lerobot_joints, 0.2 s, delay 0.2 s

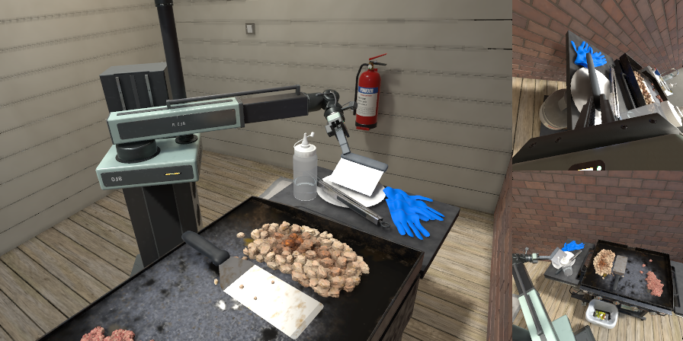R joints -98 231 -61 -95 31, 170 750 51, 87 3 -49, 45 -45 77, 13. Torso joints 587. Camera 1277 371 598, -88 4 -47, 8 99 -6
{"j1.pos": -97.9, "j2.pos": 230.8, "j3.pos": -60.6, "j4.pos": -95.4, "j5.pos": 30.7, "grip.pos": 12, "t1.pos": 586.8}

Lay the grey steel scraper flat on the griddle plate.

{"j1.pos": -97.9, "j2.pos": 230.8, "j3.pos": -60.6, "j4.pos": -95.3, "j5.pos": 30.7, "grip.pos": 0, "t1.pos": 635.1}
